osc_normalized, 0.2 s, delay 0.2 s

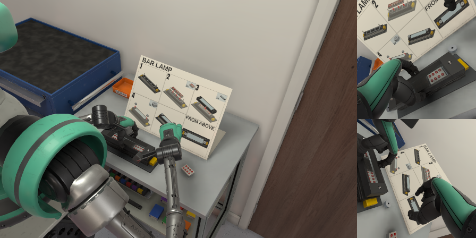R 461 -183 135, 49 4 -87, 65 64 40, 27, tips 15 18 124, 15 76 126, 6 44 74, -10 40 66, -22 39 60. L 426 -5 63, 0 0 -100, -100 -2 0, 47, tips 15 -16 124, 24 -78 125, 7 -78 125, -10 -41 57, -21 -40 52. Base. Camera -199 -571 939, 65 36 -67, 52 -85 5

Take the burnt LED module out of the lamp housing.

[-0.003, 0.012, -0.004, 0.007, 0.005, -0.015, 0.44, 0.000, 0.000, 0.000, 0.000, 0.000, 0.000, 0.000, 0.000, 0.000, 0.000, 0.000, 0.000, 0.000, 0.000, 0.000, 0.001, 0.000, 0.084, 0.000, 0.000, 0.000, 0.31, 0.000, 0.000, 0.000, 0.000, 0.000, 0.000, 0.000, 0.000, 0.000, -0.002, -0.008, -0.003, -0.003, -0.008, -0.008, 0.000, 0.000, 0.000]
